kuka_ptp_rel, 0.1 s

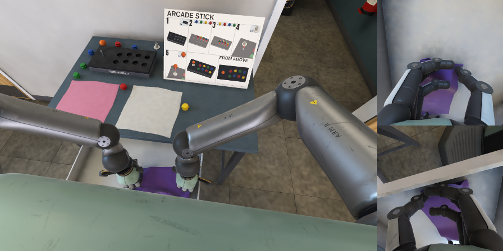R joints 73 -3 -122 103 -63 -23 25, 285 37 727, 0 0 -100, -98 19 0, 26, tips 0 -32 142, 23 -16 121, 0 11 147, -23 -15 121. L joints 70 54 -124 125 -51 -37 -17, 266 250 729, -1 0 -100, 98 20 -1, 33, tips 0 39 145, 23 14 124, 0 -11 147, -23 14 124. Torso joints 766. Base. Head 8 60. Camera 120 11 1476, 49 7 -87, 14 -99 0

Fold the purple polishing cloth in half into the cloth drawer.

R: GRIP(32.6)
L: GRIP(32.2)
